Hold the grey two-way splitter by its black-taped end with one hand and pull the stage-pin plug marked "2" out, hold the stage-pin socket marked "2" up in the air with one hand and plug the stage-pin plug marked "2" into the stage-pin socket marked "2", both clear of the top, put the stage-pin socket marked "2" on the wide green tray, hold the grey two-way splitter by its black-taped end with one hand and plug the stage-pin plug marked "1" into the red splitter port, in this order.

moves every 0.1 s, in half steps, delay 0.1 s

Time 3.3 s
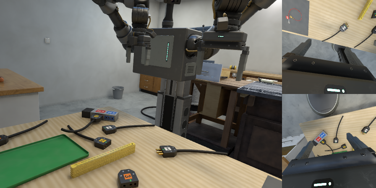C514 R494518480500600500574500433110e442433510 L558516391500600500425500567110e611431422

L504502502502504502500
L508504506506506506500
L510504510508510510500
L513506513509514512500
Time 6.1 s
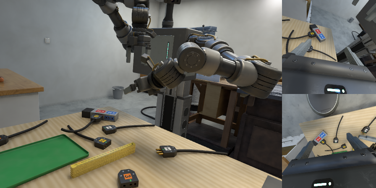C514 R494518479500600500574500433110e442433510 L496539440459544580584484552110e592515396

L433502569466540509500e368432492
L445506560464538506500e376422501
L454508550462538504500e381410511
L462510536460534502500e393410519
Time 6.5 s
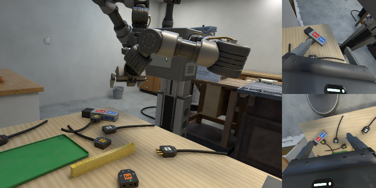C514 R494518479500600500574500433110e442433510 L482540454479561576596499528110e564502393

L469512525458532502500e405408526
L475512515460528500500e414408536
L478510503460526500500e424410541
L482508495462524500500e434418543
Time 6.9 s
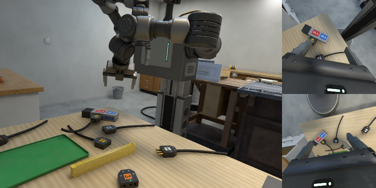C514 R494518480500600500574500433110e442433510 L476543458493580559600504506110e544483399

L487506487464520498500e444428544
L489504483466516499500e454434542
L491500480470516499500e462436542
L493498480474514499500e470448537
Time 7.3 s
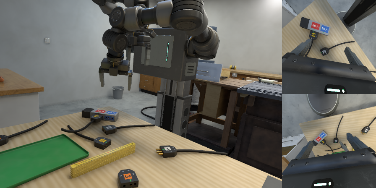C514 R494518480500600500574500433110e442433510 L473544455501592538599503490110e532468407

L495498482478510499500e477460531
L495498486482506499500e483470525
L497498488488504499500e487478519
L498498492492504500500
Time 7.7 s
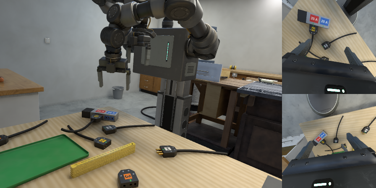C514 R494518480500600500574500433110e442433510 L472544452504597524599500483110e527459414

hold
hold
hold
R488494501502504498500
R472490503506510494500
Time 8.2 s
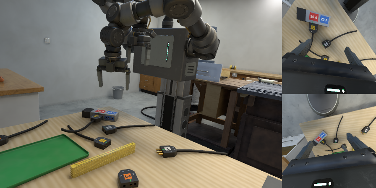C514 R494518480500600500574500433110e442433510 L472544451504597522598500482110e526457415

R448486506511518488500
R428488509513522485474
R411494510515528483500e422516555
R407504510517530481500e427514559
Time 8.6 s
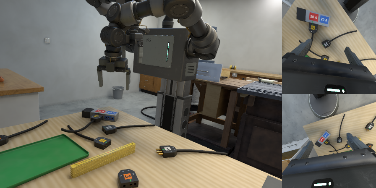C514 R485516480507600506567500426110e431435516 L472544451504597522598500482110e526457415

R410518508515530479500e428530553
R414530506513528479500
R418542506511530478500
R422550505511530478500
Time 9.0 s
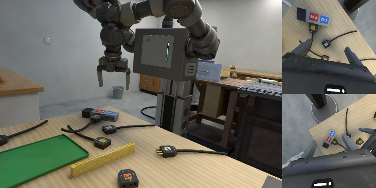C514 R467519482524596513550500413084e416442527 L472544451504597522598500482110e526457415

R430560505511530476500
R436568503509530476500
R444576504507530476500
R448580502505530476500 L498498502
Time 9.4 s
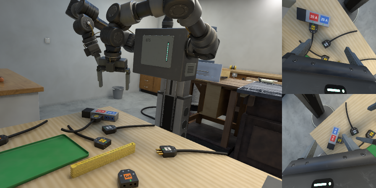C514 R452531483543589513530500405084e403456534 L472544451504597522598500482110e526457415

R456582500503530476500 L490492508
R460586498503530476500 L477488515
R468590499501530474500 L459492530
R472590497499530474500 L442504542500500500466
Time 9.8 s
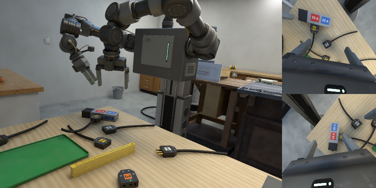C514 R442548483560580505509500400084e394474542 L470542452504597522598500482110e524456417

R478590497499530476500 L434532545
R482582497499528478500 L436558541
R488562497499520484500 L450584534
R494540496498514490500 L463594526
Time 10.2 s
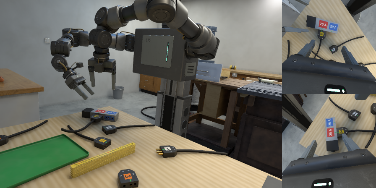C514 R437566483573568492488500401084e390493549 L457548461505597522598499482080e512462426

R498520496 L475600519500498502500
L481594513e473562513
L490572506
L494548504
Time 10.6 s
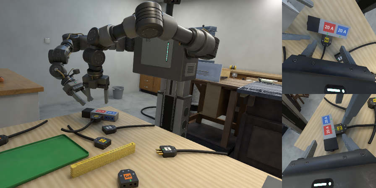C514 R436571482575565487482500402084e389499551 L451567465504597522598500482076e503476431

L498522502
L500508500
hold
hold
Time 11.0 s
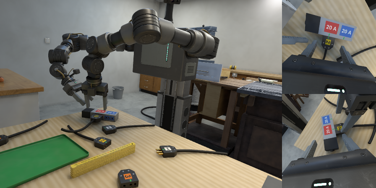C514 R436571482575565487482500402084e389499551 L450574466504597522598500482076e502480432

R504512500 L500510500
R506528500 L500522502
R508546500498500498500 L500540504
R510558498 L498550504
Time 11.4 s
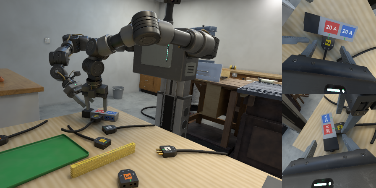C514 R437575482575565487482500402084e390500551 L450577466504597522598500483076e501481432

R512558499 L498552506
R512548499 L500544504
R510534498 L502532502
R508524498 L500520502
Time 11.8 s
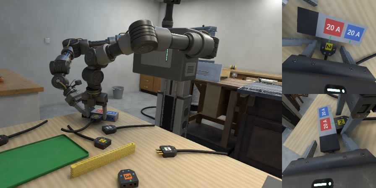C514 R439586482576564486482500402084e391507549 L450587467504597522598500482075e500489433

R506510498 L498508502
R506504500
hold
R506498500500500500460 L498498502502500502460
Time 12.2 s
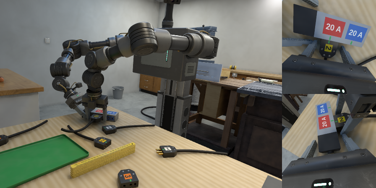C514 R439588482575564485481500402084e392509548 L450589467504597522598500482075e499491434

R506498500500498500460 L498498502502500502460
R504498500500498500460 L498498500500500500460
R500500500500498500460 L500500500500500500460
R500498500500500500460 L500500500500500500460
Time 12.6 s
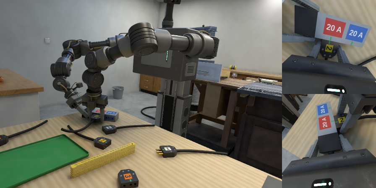C514 R440588481575564486482500402057e392509548 L450589467504597522598500482049e500491434

R502500500500500500490 L500500498500500500490
R500500500500500500490 L500500498500500500490
R500500500500500500490 L500500498500500500490
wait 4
R502500508500494500500 L500500496498500500500
R503500514502488500500 L498500492496500502500
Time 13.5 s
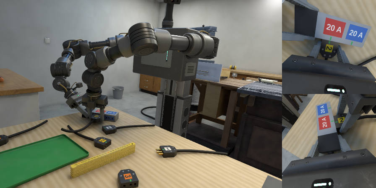C514 R440588481575564486482500402056e392509548 L450589467504597523598500482049e500491434

R505500520502484498500 L499500488
R507500526504480498500 L499500482494500502500
R507500530504476498500 L497500478
R509500532506476498500 L497500474492498502500
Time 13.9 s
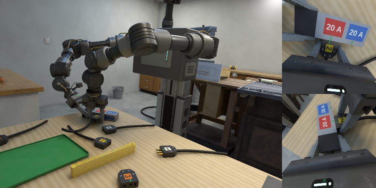C514 R440588482576564488485500401057e392508547 L450589468504597523598500481049e499491434

R509500530506478498490 L497500472
R509500526504480498490 L497500476492498502500
R506500510502486500490 L498500492
R504500504502492500490 L498498494
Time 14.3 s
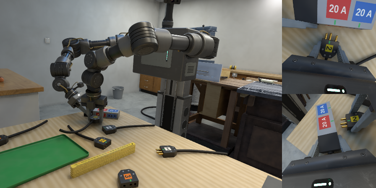C514 R441588487577564497495502400056e392506544 L449589464503598520598500482049e500490434

R502500502502496500490 L498498496
hold
hold
hold
